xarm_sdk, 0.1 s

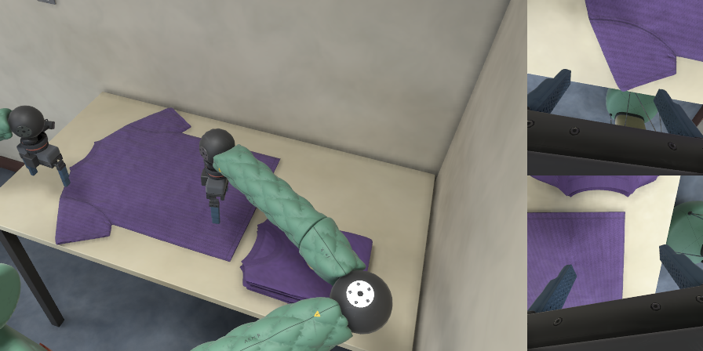R 667 -199 230, 0 0 -100, -96 -28 0, 110. L 582 333 189, 0 0 -100, 3 -100 0, 110. Base. Camera -82 -619 1192, 66 26 -71, 39 -92 3
right.set_servo_cartesian([666.9, -199.3, 229.7, 179.8, 0.1, -73.9])
right.set_gripper_position(850)
left.set_servo_cartesian([582.3, 332.8, 189.4, -179.8, -0.1, 1.8])
left.set_gripper_position(850)
base.move(0.0, 0.0, 0.0)

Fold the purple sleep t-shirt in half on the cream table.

right.set_servo_cartesian([663.2, -202.7, 200.5, 179.7, 0.0, -68.4])
left.set_servo_cartesian([558.1, 310.9, 167.9, -179.9, 0.1, 2.0])
